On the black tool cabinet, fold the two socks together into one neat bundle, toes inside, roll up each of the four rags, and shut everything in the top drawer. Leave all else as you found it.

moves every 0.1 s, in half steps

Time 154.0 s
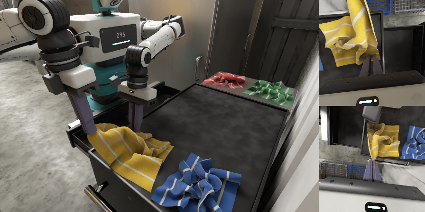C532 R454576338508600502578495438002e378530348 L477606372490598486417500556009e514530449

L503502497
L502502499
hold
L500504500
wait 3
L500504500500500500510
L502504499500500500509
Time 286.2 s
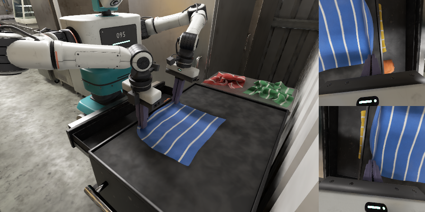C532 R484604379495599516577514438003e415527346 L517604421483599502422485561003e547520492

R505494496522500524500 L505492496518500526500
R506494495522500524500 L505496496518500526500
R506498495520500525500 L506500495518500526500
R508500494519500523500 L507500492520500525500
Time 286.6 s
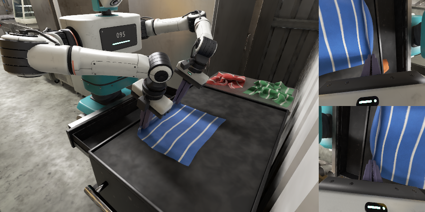C532 R485603378477592532572538442003e425529348 L518603420464592516428461557003e546527485

R509500492519500523500 L509500492519500523500
R509500492520500525500 L509502492519500523500
R512504490520500525500 L512504490519500523500
R516506487518500522500 L516506487520500522500
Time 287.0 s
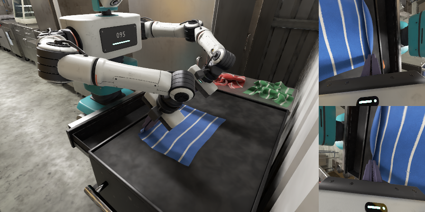C532 R487603376461580545563560450003e439535353 L521603418447580529437441550003e540536473

R514508489513500520500 L517508486517500517500
R511508491510500515500 L511508491511500514500
R506504495 L506504498
R502502499501500502500 L503502500503500500500
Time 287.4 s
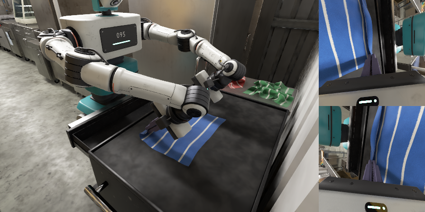C532 R489604375454573550557568454003e449541360 L523604417440572534443432545003e531544461

hold
hold
hold
hold
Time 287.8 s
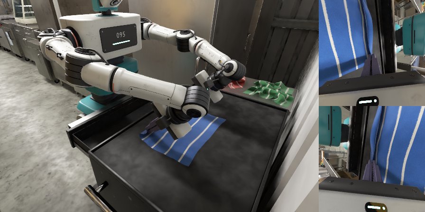C532 R489604375454573551557568454003e449542361 L523604417440572534443431545003e530545460

R502500496497500497500 L503500497497500497500
R506500495496500495500 L506500495496500495500
R506500495495500494500 L506500495495500494500
R508500494494500492507 L507500492494500492507
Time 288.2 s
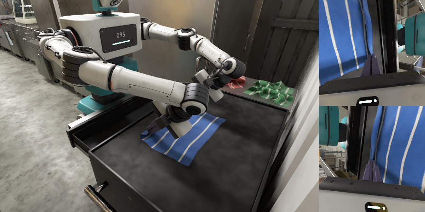C532 R490604374456576548560564452003e448540360 L524604416443576532440435547003e531543462

R509496492492500491500 L509498492492500491500
R508494494491500489516 L509496492491500489516
R508494494491500489500 L509494495491500489500
R509494492492500491518 L509496492491500489500
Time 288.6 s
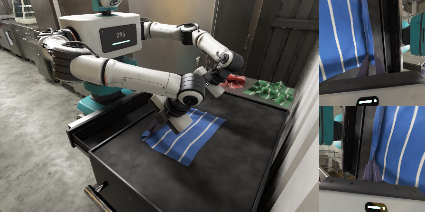C532 R492603372463582543565556449003e445537357 L526603415450582528435443551019e535538466

R512494490491500489500 L511496488490498490500
R514494489489500486518 L516494487487498487503
R516494487487500484500 L516494487489500486500
R517496486487500484500 L517494486489500486500
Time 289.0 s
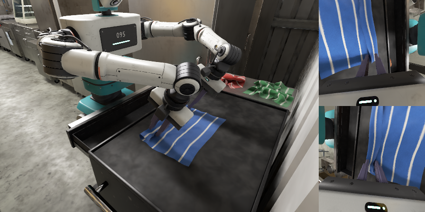C532 R496602370472589536570545444022e441533355 L529602412458589520430454555022e538534470

R516492487489500483500 L514492486486500486500
R512488490489502483505 L508488488485500484505
R510482497491502482500e467474488 L502482486483498485500e514464530
R509478498491502482500 L497480484484498487503
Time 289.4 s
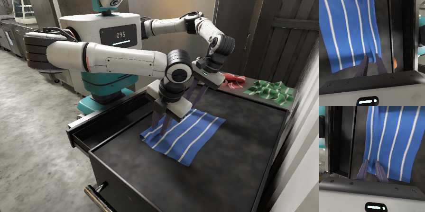C532 R498599368484595528575530441027e435529352 L530599409469595509425470559030e541528476

R504482502489502480500 L494482487484498487500
R502488506491500479505 L488486489482500487500
R494490512492500481500 L479490493482500487500
R487492518492502481500 L470492498483498488505
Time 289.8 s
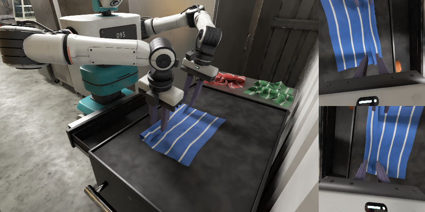C532 R498596370499598521578514438032e425525349 L527596407479598496422486561035e543522483

R479494525491502479500 L461494503483498488500
R473494530492500481504 L455494508483500488500
R474496528493500485500 L459496510485500491500
R480500523496500488500 L468500508489500493500
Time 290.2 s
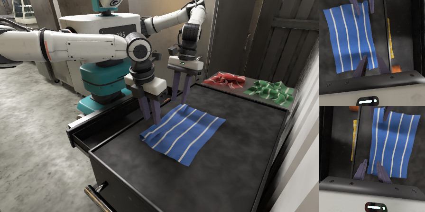C532 R493595376513598515578499437036e412524346 L518595408488598484421500562035e545516490

R490502513 L483500504
hold
L500500500
L500502500500500500500
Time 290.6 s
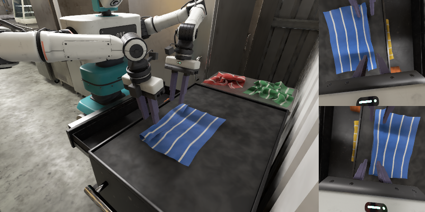C532 R492595377514598515578498438036e410524346 L517595408488598483421501562035e545515491

hold
hold
R502506499 L500506500
R502512499 L498512501
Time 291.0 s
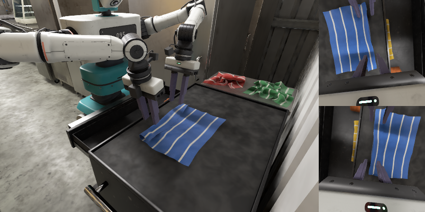C532 R492596377514598515578498438036e410524346 L516596408489598483421502562035e545515491

R502520496499498498500 L497520503
R502524496 L498524501499498498500
R502524496 L497524500
R502524499500498500500 L497524500500498500500e499502496
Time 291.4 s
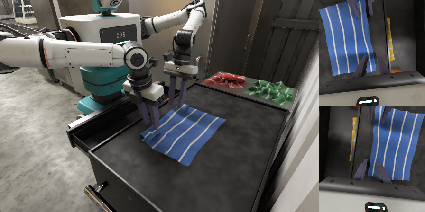C532 R492600376515598515579497438036e411526345 L516600409489598483421502561035e545517490

R500526500 L500526500
R500524500e506502501 L500524500
R500520500 L500520500
R502514499 L500516500
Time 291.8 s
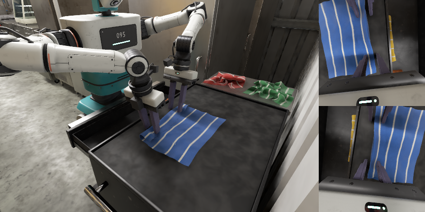C532 R492606376514598515579498439036e411527345 L516606409489598483421502561035e545519489

R500508500
hold
R500506500500500500500 L501506502500500500500
hold
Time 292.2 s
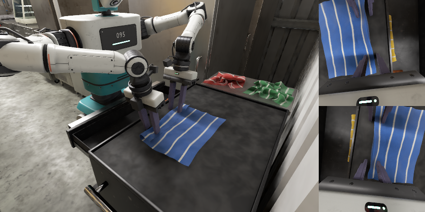C532 R492606376515598514579497439036e411528345 L516606409490598482421503561035e545519489

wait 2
R500504500
L500506500
hold
R499502498501500502491 L500506500501500502492
R502502496 L503506497
R506504495500500500483 L507506497501500502484
R508502494 L509506495
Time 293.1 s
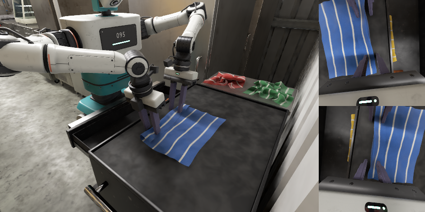C532 R493606376515598514579497439036e412528345 L517606408490598482421503561023e545519489

R508502494500500500475 L507506497501500502488
R507504497 L509506495
R508504494501500502494 L507506497502500499495
R508504494501500502494 L509506495502500499495
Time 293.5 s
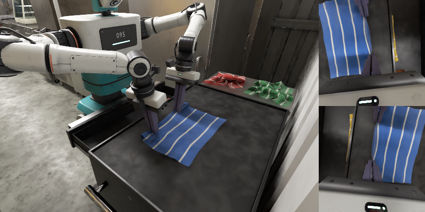C532 R495606375515598515579497439003e413528345 L518606407490598482421503561003e545520488

R508504494 L508506494
hold
L504506499
hold
hold
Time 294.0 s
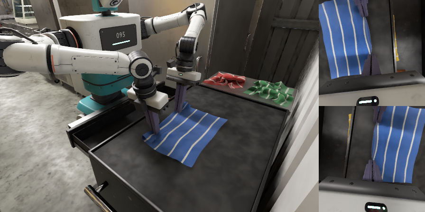C532 R495606374515598515579497439003e414528346 L519606406490598482421503561003e545520488

hold
R493500503500502500500 L498500504501500502500
R485496510501502502500 L492496509
R477492519503502503495 L481492515500502503500
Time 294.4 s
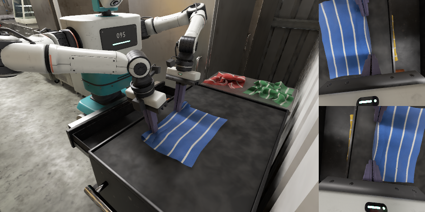C532 R493605375514598515579498439003e412528345 L517606408489598483421502561002e545520489

R467490526503504503500 L473490521501504504500
R459492533504502505500 L464490529505502506500
R456494535508500509500 L458494534508500509500
R466492528511500514500 L466494528510500512500
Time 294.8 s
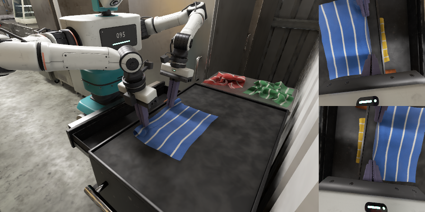C532 R484604382509598519578505437002e408528345 L509604414483598487422495562002e546519491

R480492516513500516500 L481494518513500516500
R492490506516500520500 L494490505516500520500
R500486500519500523500 L500486500519500523500
R505488496520500525500 L503488497522500524500
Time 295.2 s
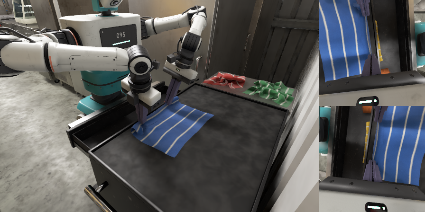C532 R483601384494595531575525439002e413528345 L508601415468595498424475560002e546523489

R506492495520500525500 L506490495520502525500
R511496491520500525500e558510512 L511496491520502525500
R516502487520500525500e565510517 L516502487520500525500
R520506484519500523500e570520520 L520506484519500523500
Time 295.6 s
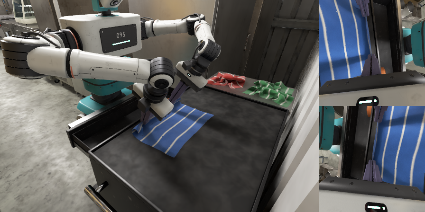C532 R486600381476586546568548445002e426530348 L511600413450586513432452555002e544530480

R522506482518500522500 L522508482518500522500
R521510481512500518500 L522510482515500516500
R519514482508500514500 L520514484512500511500
R517514486508500509500 L517514486508500509500
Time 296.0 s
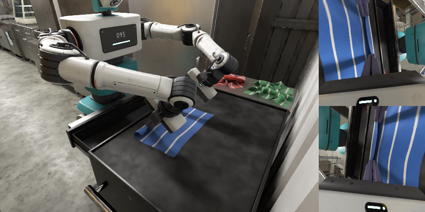C532 R491602378466577554561562451002e439537354 L515602409439577521439438549002e536539468

R512512490505500506500 L512512490505500506500
R506508495 L506506495504500502500
hold
R500500500500500500500 L502500499
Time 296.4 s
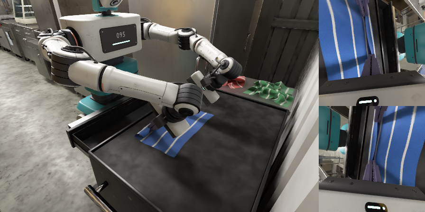C532 R492604377464575555560564452002e444539356 L516604408438575523440435548002e532543462

hold
hold
R503502497499500498500 L503502497499500498500
R508502494496500495500 L508502494496500495500
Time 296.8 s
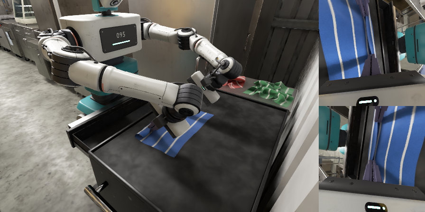C532 R492604376465576555561563451002e444539356 L517604408439576523440436548002e531543462

R511500491495500494500 L511502491494500492500
R511500491494500492510 L512500493494500492507
R511498491492500491507 L511498491494498492500
R508496491492500491517 L509496492492500491516
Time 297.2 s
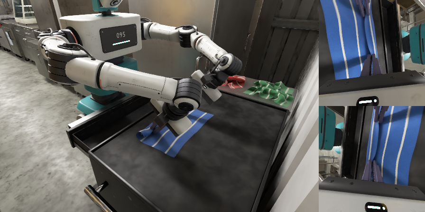C532 R495604374470581551564557449012e443538356 L519604406443580519436443551015e533540463

R507494492494500492500 L509494492492500491500
R508492494494500492509 L508496494494500492500
R512492493491500489500 L511494491491500492500
R514494489490500488504 L512492490488500489503
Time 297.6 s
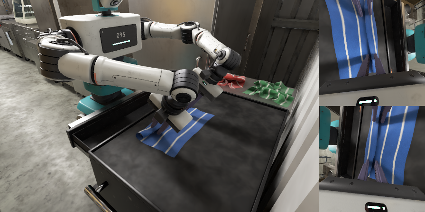C532 R497602373476586546568548445022e440535354 L522602404449585513432451554022e536537467

R514496489490500488500 L512494490489500486500
R512494490490500488500 L514494489489500486503
R511490491489500486500 L511490491489500486500
R508486494489500486505 L506486495489498486500
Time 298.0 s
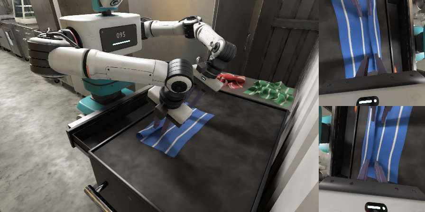C532 R499600371485591539573537442027e436531352 L524600402459591506427463558024e539532471

R505482496487500484500 L505482496489500486500e511464527
R502480499487500484503 L503480497489500486506
R500482500487500484500 L500482500487500484500
R497488503487500484503 L497488503487500484503
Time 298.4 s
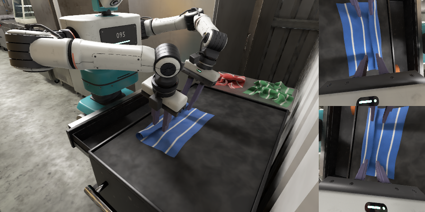C532 R500597370496595529576522439033e428527350 L525597402470595497424478561034e541524478

R489492509487500484500 L489492509487500484500
R481494515487502484503e447482489 L481492515487500484503
R472494523487500484500e444478491 L473494521487500484500
R467494526487500484500e441488491 L470496527487500484500
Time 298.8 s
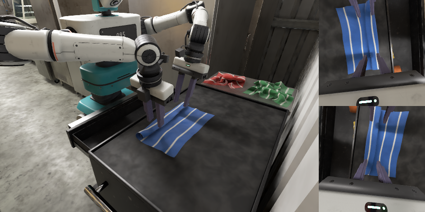C532 R495595374509598519578506438036e417523347 L520595406483598488422494562036e543517486

R470498524490500488500e451494493 L470498527487500487500
R477498519492500491500 L475498520491500492500
R486500511 L486500511
R495500504500500500503
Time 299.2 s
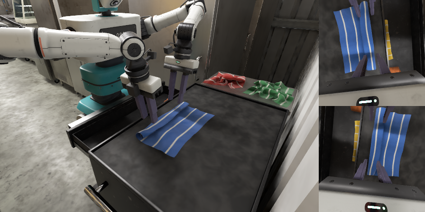C532 R490595378515598515578498437036e409522346 L515595409488598482422502562036e544513492

L500500500500500500500
L500500500
hold
R500500500500500500503
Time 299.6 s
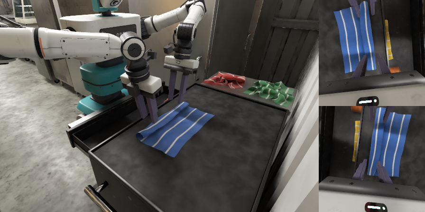C532 R491595378514598515578498437039e409522346 L516595409488598482422502562036e544513492

hold
hold
R500506500 L498506501
R498514501 L498514501
R498520501 L498520501
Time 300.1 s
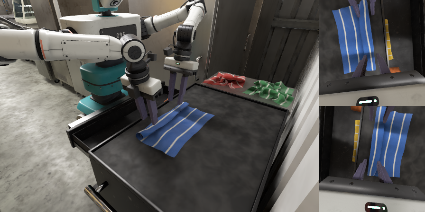C532 R490597378514598515578498437039e409522346 L515597409488598482422502562036e544514492

R498522501499500498500 L498522501
R498526501 L498524501499500498500
R498526501 L498526501
R500526500 L500526500
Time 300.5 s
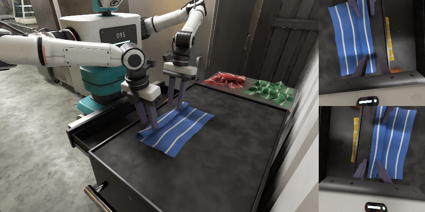C532 R490602378515598514578497437039e409525346 L515602410489598482422502562036e545516491

R500524500 L500524500
R500520500 L500520500
R500514500500500500497 L500514500e498500494
R500508500 L500508500
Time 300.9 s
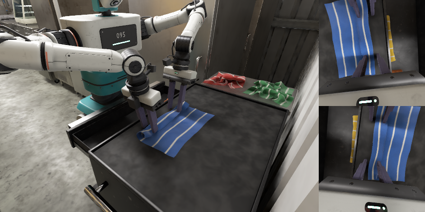C532 R490606378515598514578497437039e410526345 L515606410489598482422503562036e545517490

R497504500500500500500
hold
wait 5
R499502498
hold
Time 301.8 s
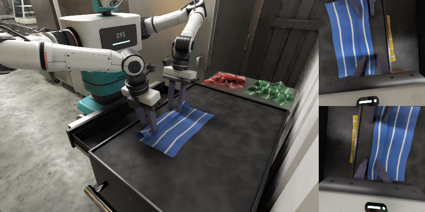C532 R490606378515598514578497437036e409526345 L515606410489598481422503562036e545517490

R502502499501500502492 L502504499503500500492
R505502496 L505504496
R505502493500500500484 L506504495500500500484
R508502494 L509504495
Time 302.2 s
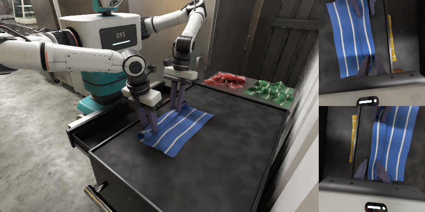C532 R491606377515598514578497437036e410527345 L516606409489598482422503562021e544517489

R508502494500500500475 L509504495501500502490
R508502494 L508506494
R507502492500500500493 L508506494500500500494
R508504491500500500493 L509506495500500500494
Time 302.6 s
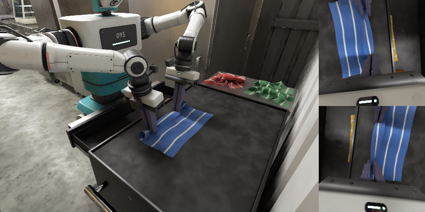C532 R493606376515598514578497438012e411527345 L517606407489598481422503562004e545518489

R508504494500500500494 L509506498
R505502496500500500494 L507506499
R500502497500500500494
hold
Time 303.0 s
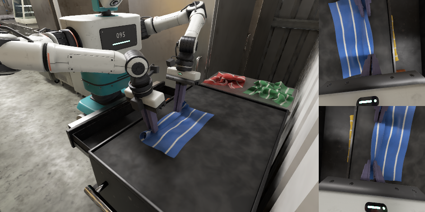C532 R493606376516598515578497437011e412527345 L518606407489598481422503562004e545518489

L503506500502500499500
hold
hold
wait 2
R494498502500500503500 L495500507501500502500
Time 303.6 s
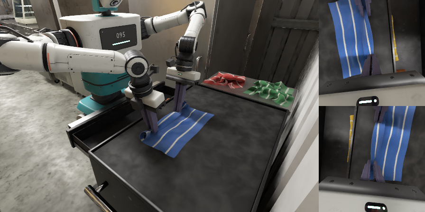C532 R493606376516598515578497437011e411527345 L518606407489598482422503562004e545518488

R485494510501500504500 L486496514504500502500
R473490521502500506500 L475492523505500503500
R464488529506500508500 L465490530506500508500
R461490531508500509500 L464490532508500509500
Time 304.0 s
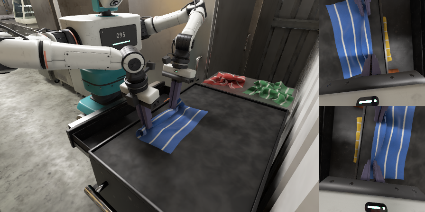C532 R487604381511598518578503437011e409526345 L512604412485598485422497562003e545517490

R466492528510500512500 L466492528509500511500
R480490516515500519500 L480490516514500517500
R495488504519500523500 L495488507520500522500
R503486497520500525500 L502486499523500525500
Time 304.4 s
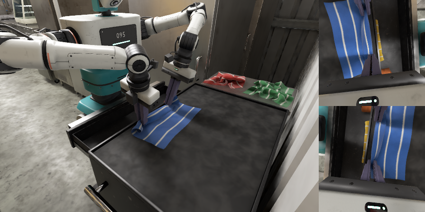C532 R483601383499596527577518438011e412527346 L508602415474596495423482561003e545519489

R503486497520498525500 L503486497521500527500
R505490496520498525500 L505490496520500525500
R508496494518500526500e557508513 L508496494519500523500
R514502489517500525500 L513502487520500525500
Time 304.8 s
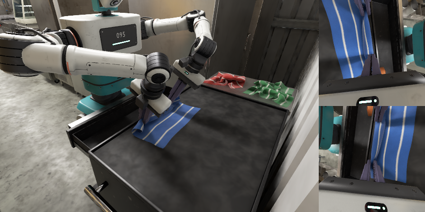C532 R484599382480589542571542443011e423529348 L509599414455589509429458556003e544527482

R520504484519500523500 L520506484519500523500
R523508481516500520500 L523508481516500520500
R523510481511500514500 L523508481513500516500
R520512484508500509500 L522512482508500509500
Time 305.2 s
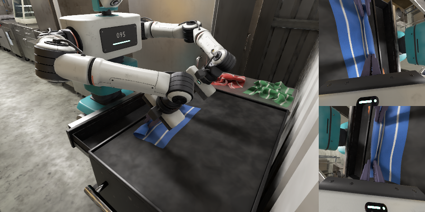C532 R490601378467578553563560450011e438535353 L515601410441578520438439550003e538536470

R520514484502500506500 L520514484505500503500
R517514486501500504500 L517514486504500502500
R514512489 L512512490
R507508492501500502500 L508508494500500500500
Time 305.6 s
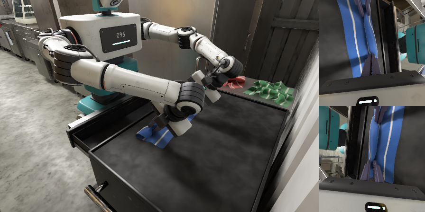C532 R493603376464576554561563452011e445539357 L518604407439576522439437548003e531542462

hold
hold
hold
R503500497496500495500 L507500497497500497500
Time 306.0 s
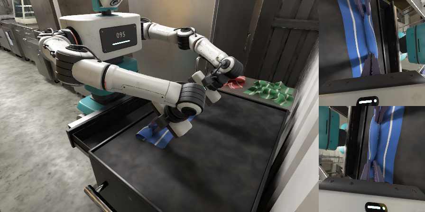C532 R493604375464576554561563451011e446539358 L518604407439576522439437549003e531542461

R508500494494500492500 L511502491494500492500
R512500490491500489500 L514502489489500486500
R514500489490500488504 L517502486486500483505
R514500489490500488500 L518500488487500484500
